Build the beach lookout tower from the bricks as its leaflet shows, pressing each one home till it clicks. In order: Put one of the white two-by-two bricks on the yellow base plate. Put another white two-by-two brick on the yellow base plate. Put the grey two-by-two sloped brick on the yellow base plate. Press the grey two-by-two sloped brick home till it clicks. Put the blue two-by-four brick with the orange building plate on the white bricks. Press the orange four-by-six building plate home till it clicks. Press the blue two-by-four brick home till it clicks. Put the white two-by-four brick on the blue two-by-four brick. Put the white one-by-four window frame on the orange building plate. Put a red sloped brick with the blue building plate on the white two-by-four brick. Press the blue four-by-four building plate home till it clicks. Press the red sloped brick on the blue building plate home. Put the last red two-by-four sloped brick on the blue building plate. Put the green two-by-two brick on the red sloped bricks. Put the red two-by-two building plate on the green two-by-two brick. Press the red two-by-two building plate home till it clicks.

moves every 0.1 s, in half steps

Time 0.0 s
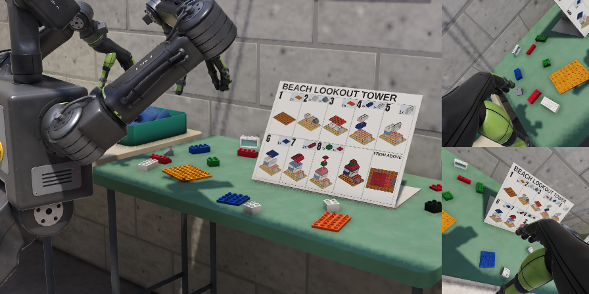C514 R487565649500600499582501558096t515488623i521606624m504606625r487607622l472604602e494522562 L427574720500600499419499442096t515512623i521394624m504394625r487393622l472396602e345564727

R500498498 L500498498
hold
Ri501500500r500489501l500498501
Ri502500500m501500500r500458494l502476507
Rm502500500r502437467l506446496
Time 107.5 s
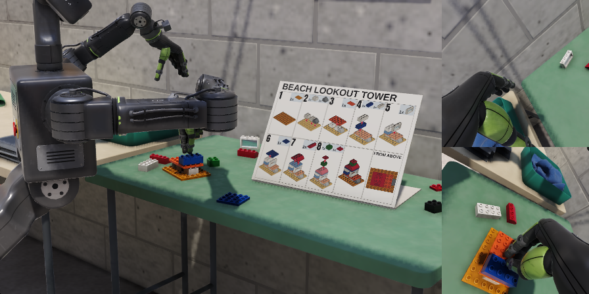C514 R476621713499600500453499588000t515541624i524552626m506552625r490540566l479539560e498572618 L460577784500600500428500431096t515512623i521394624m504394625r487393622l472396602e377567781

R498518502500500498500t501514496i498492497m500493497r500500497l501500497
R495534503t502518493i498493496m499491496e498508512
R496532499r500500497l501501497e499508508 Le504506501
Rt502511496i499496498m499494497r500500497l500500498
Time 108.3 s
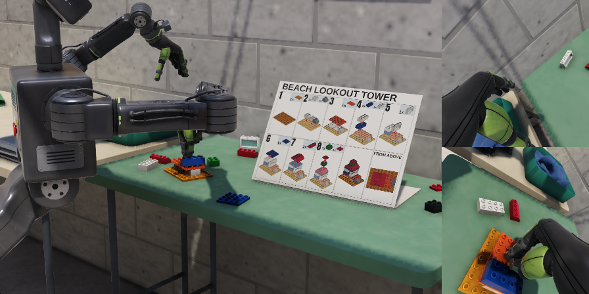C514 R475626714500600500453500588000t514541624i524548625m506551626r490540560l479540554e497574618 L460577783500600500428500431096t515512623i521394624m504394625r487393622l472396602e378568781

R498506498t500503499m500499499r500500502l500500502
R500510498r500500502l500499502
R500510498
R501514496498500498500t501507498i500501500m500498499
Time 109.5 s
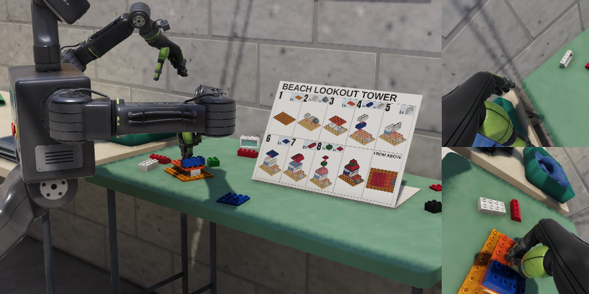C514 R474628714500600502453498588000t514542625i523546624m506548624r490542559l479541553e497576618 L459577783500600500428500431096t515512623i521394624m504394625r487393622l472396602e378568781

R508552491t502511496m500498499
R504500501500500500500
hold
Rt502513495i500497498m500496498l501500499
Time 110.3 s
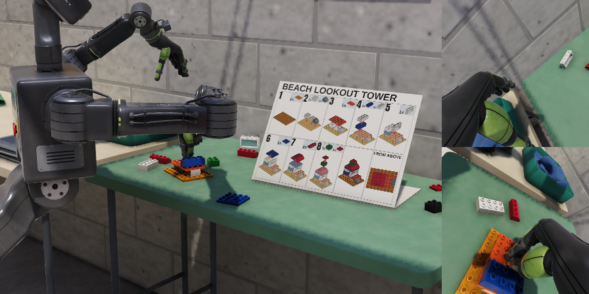C514 R475628714500600503453497588000t514542624i523547625m506549624r490542559l479541553e497576618 L460577783500600500428500431096t515512623i521394624m504394625r487393622l472396602e378568781

R499494496t501503499i500502500m500500501r500500501l500500501
R501490496r500499503l500499502
R500486498t501503499i501502500r500499503l500499503
R500484498r500499503l501499503
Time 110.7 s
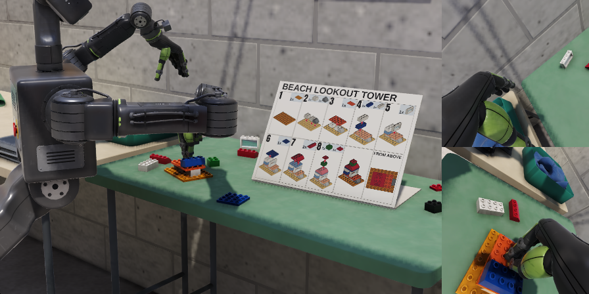C514 R475626714500600502453498588000t514541625i523548625m506550626r490541561l478540555e498576618 L460577784500600500428500431096t515512623i521394624m504394625r487393622l472396602e378568781

R498490498m499500500
Rt501503499r500500502
Ri501503501l500500501
Rr500500501
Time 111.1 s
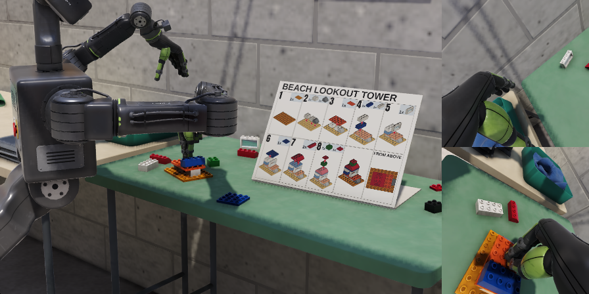C514 R475625714500600502453498588000t514541624i524549625m505551626r490541564l479539557e498575618 L460577784500600500428500431096t515512623i521394624m504394625r487393622l472396602e378568781

Ri501502500m500499499
R498496498t501503499
R499484496r500500499
R501472492498500500500
R510474477e506482487
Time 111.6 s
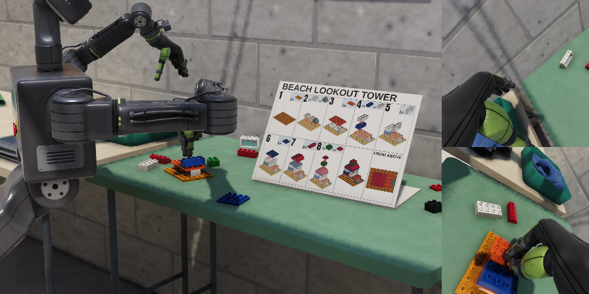C514 R475623714500600502453498588000t514541624i524548625m505550625r490541563l478539558e498574618 L460577784500600500428500431096t515512623i521394624m504394625r487393622l472396602e378568781

R516486464498500502500m501499500l501500499e508490473
R519496460e507498469
R516498464498500500500
R510498477
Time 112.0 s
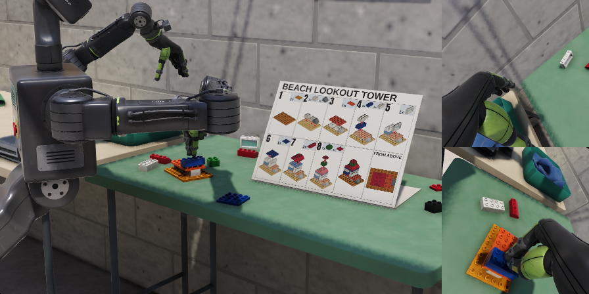C514 R479621706500600500453499588000t514541624i524548625m506550625r490541563l479539557e499572611 L460577783500600500428500431096t515512623i521394624m504394625r487393622l472396602e378567781

R501498492t501503499r500500501l500500501
hold
hold
hold
R498500498
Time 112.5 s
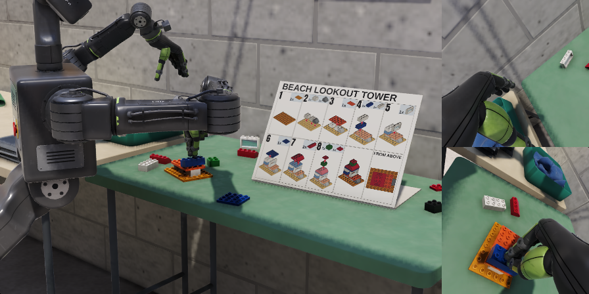C514 R479621706500600500453500588000t514541624i524548625m506550625r490541564l479539558e499572610 L460577784500600500428500431096t515512623i521394624m504394625r487393622l472396602e378567781

R498504498t500503499
R498508498
R500510498m500499499
R501514496t501507498i500500499m500497499
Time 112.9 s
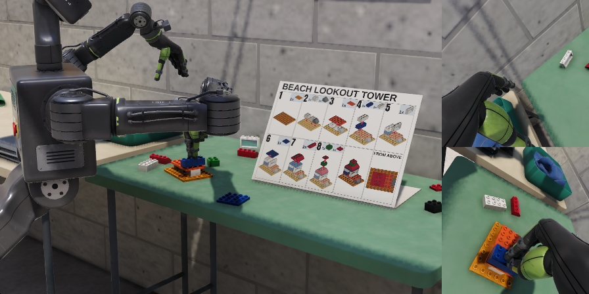C514 R479622706500600500453500588000t514540624i524548625m506549624r490541564l479539558e499573610 L460577783500600500428500431096t515512623i521394624m504394625r487393622l472396602e378567781

R501516496t502514495i499497498m499495498r500500498l500500498
R501520494t503520492i498495497m499493497r500500497
R503524494l501501498
R503526494r500500497l501501498
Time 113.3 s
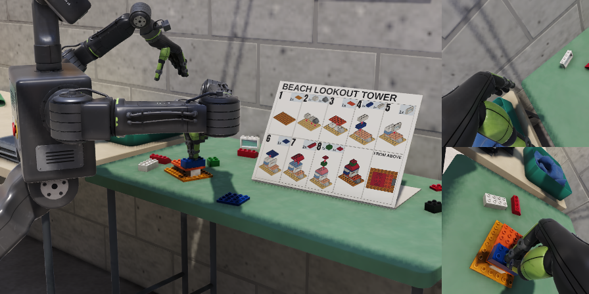C514 R480623705500600501453499588000t514539625i523545624m506547623r490541561l479540556e499574610 L460577783500600500428500431096t515512623i521394624m504394625r487393622l472396602e378567781

R501528494t503521492l501501498
R501534494r500501497l500500498
R503538494t503521493r500501497l500500498
R503542494l500500498
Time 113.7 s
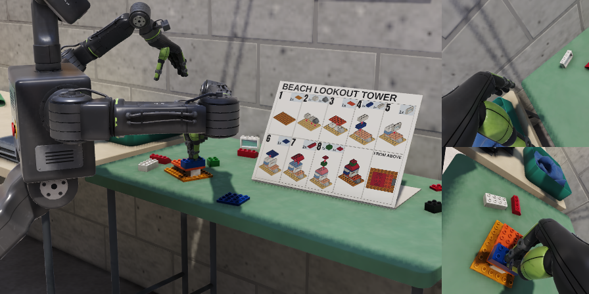C514 R479623705501600502453499588000t514540625i523545624m506546622r490541558l479540553e499574610 L459577783500600500428500431096t515512623i521394624m504394625r487393622l472396602e378567781

R504500501500500500500r500501498l500501498
R502500498498500502500t503521492
Rt501506498i500503501m500501501
Rt503519493i498496498m499494498r500500501l500500501
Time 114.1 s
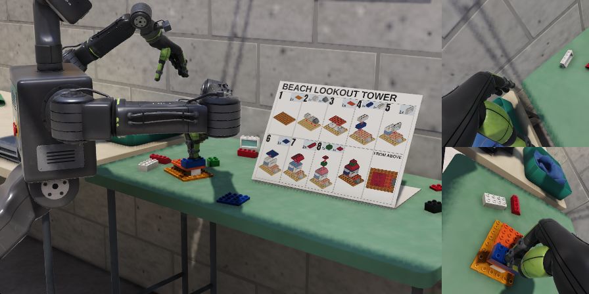C514 R480623706500600501453500588000t514541625i523546624m506548624r490542556l478541551e499574610 L460577784500600500428500431096t515512623i521394624m504394625r487393622l472396602e378568781

Rt502508498i500501501m500500501
Rt503520492i499495497m500493497r500500502
Rt502510497i500500499m500499500
R499502494498498502500t501506498i500502500m500501500r500500502l501499502
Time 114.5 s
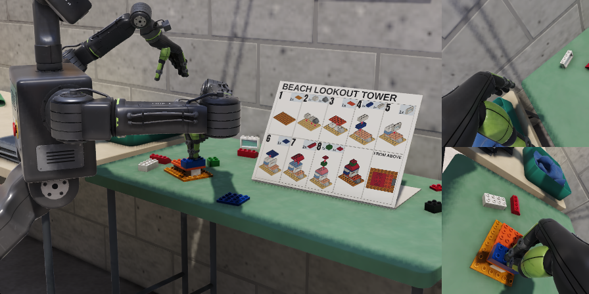C514 R480623705500600501453499588000t514541625i523546624m506547624r490542558l478541552e499574610 L460577784500600500428500431096t515512623i521394624m504394625r487393622l472396602e378567781

R499496494t501504499i500503501m500502501
R499492494t502509497i500500499m500499500r500499503l501499503
R499486496t502513496i499498499m500497499r500499501l500500501
R498486498t502511496i500498499
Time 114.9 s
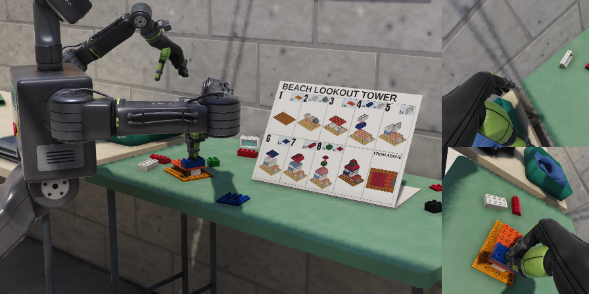C514 R480622705500600500452500588000t514542625i523547625m506549625r490541561l479540555e499573610 L460577784500600500428500431096t515512623i521394624m504394625r487393622l472396602e378567781

Rt502509497i500499499m500498499
Ri500500499
Rt501507498i500501500m500499499r500500501l501500501
Rr500500502
Rt501509497i500500499m499498499l500499501
Rt501506498i500501500m500499500r499500500
Rt501503499i501503501m500500501r499500500
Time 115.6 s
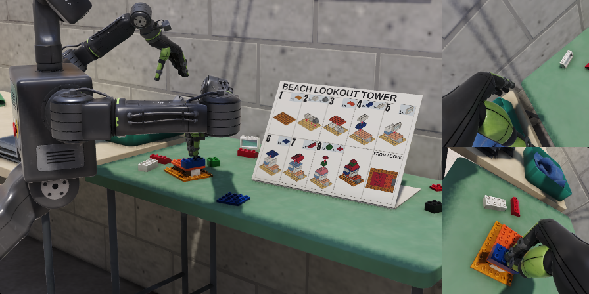C514 R480621705500600500452500588000t514541625i523547625m506550625r490541562l478539556e499573610 L460577783500600500428500431096t515512623i521394624m504394625r487393622l472396602e378567781

Rr500500501l501500501
Rr500500502l501500502
Rt500503499
Rr500500501l500500501
hold
hold
Rr500500501
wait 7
Ri500501500
hold
hold
hold
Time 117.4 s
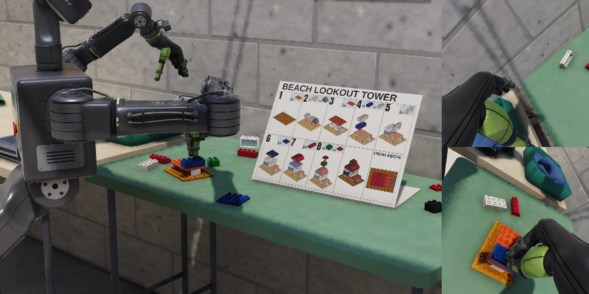C514 R480621705500600500452500588000t514541625i523548625m506550625r490541565l479539558e499573610 L460577784500600500428500431096t515512623i521394624m504394625r487393622l472396602e378567781

R487486506500504500500i501503501
R473476514500508500500t500497500i502509502m500507501
R458478523500518500500t500478502i504528504m500520502l500500501
R451486528500528500500t500461500i502538502m501537501r500499501
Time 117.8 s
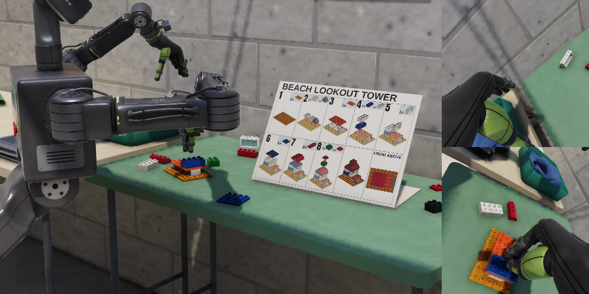C514 R475618708500600500459500591008t514534626i525556627m506559627r490541565l479539558e499570613 L460577783500600500428500431096t515512623i521394624m504394625r487393622l472396602e378567781

R453490527500534498500t500463499i500536499m500536499l500500501e491456531
R458494523500534500500m500524498e489454531
R460496522502536500500t501491498i499516496e486460534
R460498522502536500500t501498499i499506498
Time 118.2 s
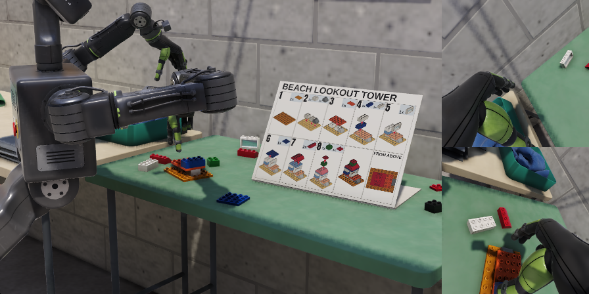C514 R466617714500600500483500599080t514499625i525593626m507595626r490540566l478539559e496561619 L460577784500600500428500431096t515512623i521394624m504394625r487393622l472396602e378567781

R460498522500534500500
R460500522500536502500
R460500524502536502500
R460504522500536500500
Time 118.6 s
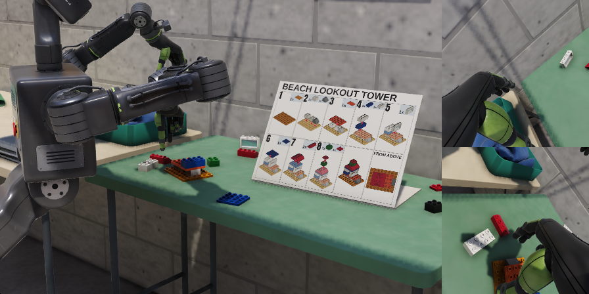C514 R457617720500600500509500600082t515499624i524595626m507595626r490540566l478539559e493556628 L460577784500600500428500431096t515512623i521394624m504394625r487393622l472396602e378567781

R460508522500536500500e474506559
R462512522502536500500e476528557
R462522522502534500500e476554559
R464534520500532500500e475570557
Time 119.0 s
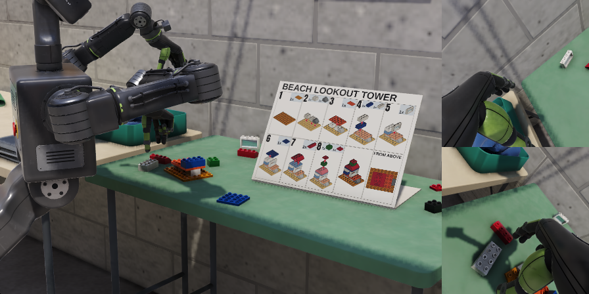C514 R449620725500600500535500594082t515499624i524595626m507595626r490540566l478539559e488562640 L460577784500600500428500431096t515512623i521394624m504394625r487393622l472396602e378567781

R473542514500522500500e479572543 Le498500500
R485540506500512500500e486564522 Le498500500
R494524499e492538511
hold
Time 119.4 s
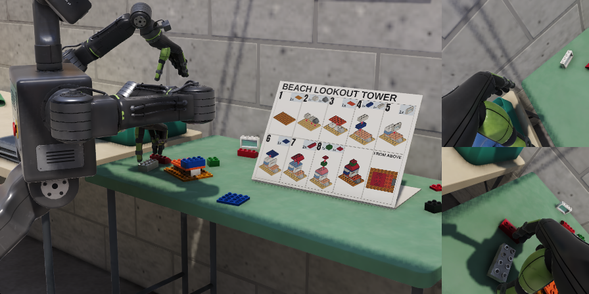C514 R445628727500600500545500589082t515499624i524595626m507595626r490540566l478539559e485574646 L460577784500600500428500431096t515512623i521394624m504394625r487393622l472396602e378567781

hold
hold
R498512500t500504501i500499500m500499500e498522502
R498524502500498500500t500511501i499496501m500496500r500501499l501500499e496544501
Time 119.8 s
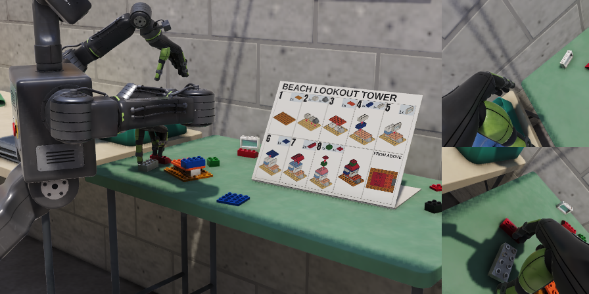C514 R445630727500600500545500589079t515501625i524594626m507595626r490540566l478539559e485576646 L460577783500600500428500431096t515512623i521394624m504394625r487393622l472396602e378567781

R498528500t500504501i500499500m500499500r500501500l501500500e494550501
R498524498t500509500i500496500m500496500r500500498l500500499e494542499
R498514498t500499500i500501500m500499500r500500501l500500501e496524499
Rt500506499i500498500m500495499r500500499l500500499e498506502
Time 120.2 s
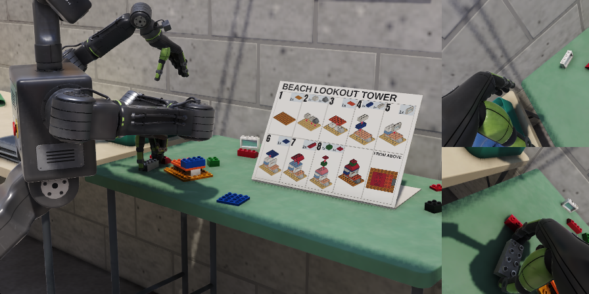C514 R445635728500600500544500590069t515508625i524592626m507591626r490540565l479539559e484585645 L460577783500600500428500431096t515512623i521394624m504394625r487393622l472396602e378567781

Rt500493499i500501499m500501499r500500501l500500501
R498498498t500501499i500498499m500495500
Rt500503500i500496500m500495501
Rt500505500i500494500
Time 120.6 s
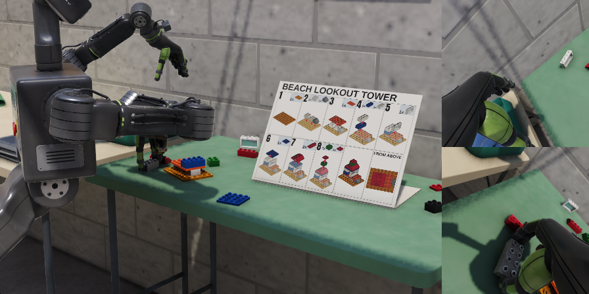C514 R445635728500600500544500590063t515509624i524588625m507586626r490540566l478539560e484585645 L460577784500600500428500431096t515512623i521394624m504394625r487393622l472396602e378567781

Rt500505500i500494500m500495500
Rt500499500i500495500m500500499
Rt500502500i500499500m500499499
Rt500511499i500496500m500496499r500500498l501500498
Rt501519498i499493500m500492499r500500497
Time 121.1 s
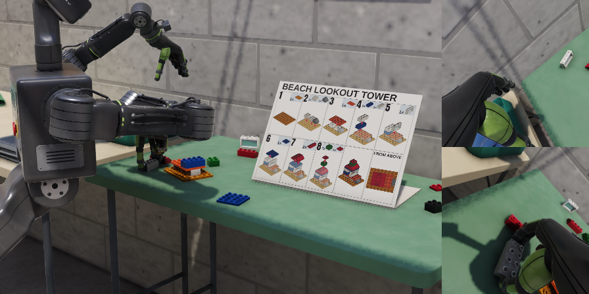C514 R445635728500600500544500590060t515510624i524585625m507585625r490540565l479539559e484585645 L460577784500600500428500431096t515512623i521394624m504394625r487393622l472396602e378567781

Rt501520498i499491500m500490499r500500497l501500497
Rt501520498i499489500m499488499r500500497
Rr500500497l500500498
Rr500500497l500500498
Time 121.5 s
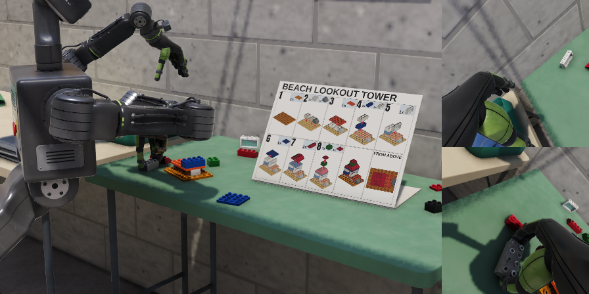C514 R445635728500600500544500590058t515511624i523584626m506584625r490540561l479539556e484585645 L460577784500600500428500431096t515512623i521394624m504394625r487393622l472396602e378567781

Rm500490498r500500497l500501498
R500496498
R501482496r500501497l500501498
R503466494
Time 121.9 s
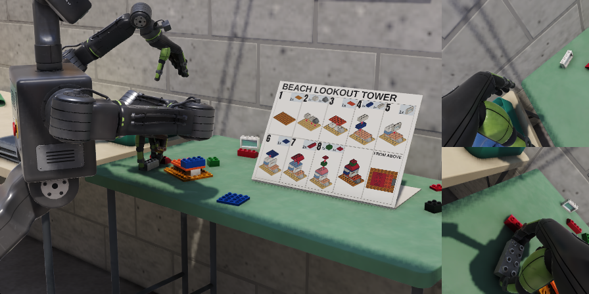C514 R445634727500600500544500590058t515511624i523584626m506584625r490540558l479540553e484584645 L460577784500600500428500431096t515512623i521394624m504394625r487393622l472396602e378567781

R514450488500508500500
R530440479500518500500r499501499l500501498
R543446471500526500500
R553460464500532500500e518472477
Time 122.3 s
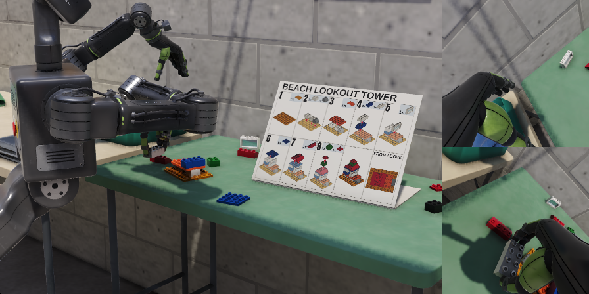C514 R451623724500600500554500584058t515511624i523584626m506584625r490542556l478542551e487579642 L460577784500600500428500431096t515512623i521394624m504394625r487393622l472396602e378567781

R557472461500534500500r500502499e519472473
R559480461500534500500e519462471
R561486459500534498500e519468469
R559490459500532498500e515482470
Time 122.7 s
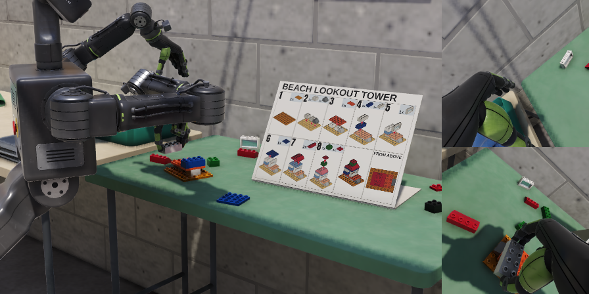C514 R464618716500600500574499567058t515511624i523584626m506584625r490543556l478542551e491572635 L460577783500600500428500431096t515512623i521394624m504394625r487393622l472396602e378567781

R564490458500530500500e516494466
R564494458500526500500e516498462
R553502464500518500500e513504468
R537508474500510500500e510506473
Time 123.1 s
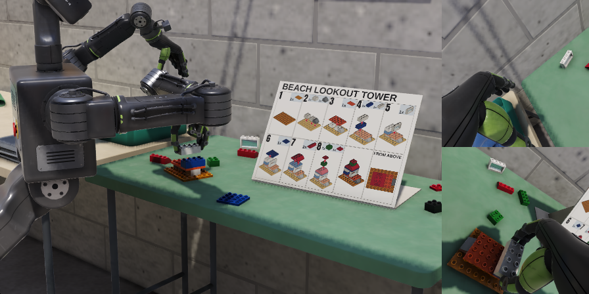C514 R477618707500600501585499552058t515511624i523584626m506584625r490543556l478542551e495572627 L460577783500600500428500431096t515512623i521394624m504394625r487393622l472396602e378567781

R518508487e504504487
R505502495
hold
hold
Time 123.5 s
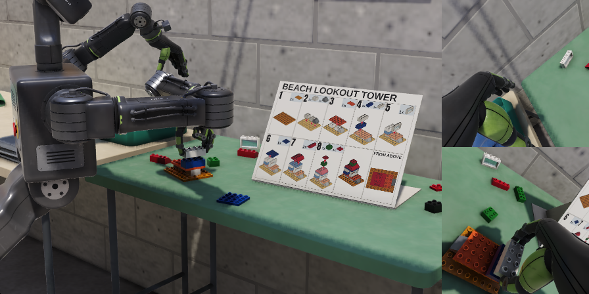C514 R480619706500600501586499551058t515511624i523584626m506584625r490543556l478542551e496572625 L460577784500600500428500431096t515512623i521394624m504394625r487393622l472396602e378567781

R496504499
R494508501500498500500
R494506501
hold
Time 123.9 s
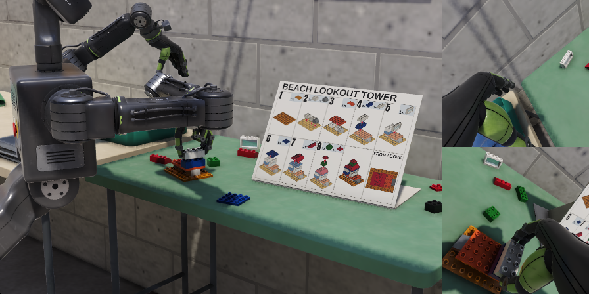C514 R479620706500600500586500551058t515511624i523584626m506584625r490543556l478542551e495573625 L460577784500600500428500431096t515512623i521394624m504394625r487393622l472396602e378567781

hold
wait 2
R501500496
R501502496
R499502496
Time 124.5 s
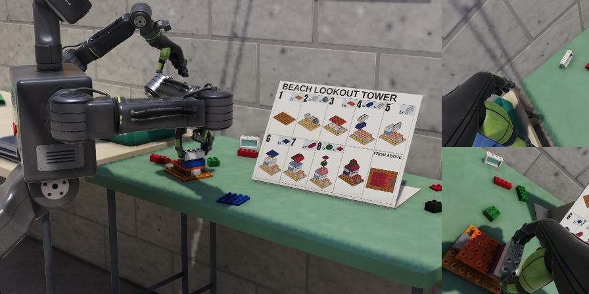C514 R479621706500600500586500551058t515511624i523584626m506584625r490543556l478542551e495573625 L460577783500600500428500431096t515512623i521394624m504394625r487393622l472396602e378567781

R499500496
R503500496
hold
R502500498
